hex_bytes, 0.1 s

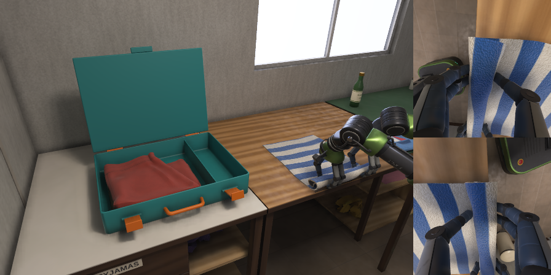R 579 595 868, 2 100 -4, 39 -4 -92, 32, tips 0 -25 145, 12 25 147, -12 24 147. L 424 595 803, 2 100 -3, -39 4 92, 36, tips 0 27 145, 12 -26 147, -12 -26 147. Base. Camera 620, 0 46 89, 100 1 0

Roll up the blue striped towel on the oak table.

7FB7F87F97597FD7FFC3E8008108008007EE8008007EA7FF80180B7F88947FC801B9F80080080080080C800800800800800800800
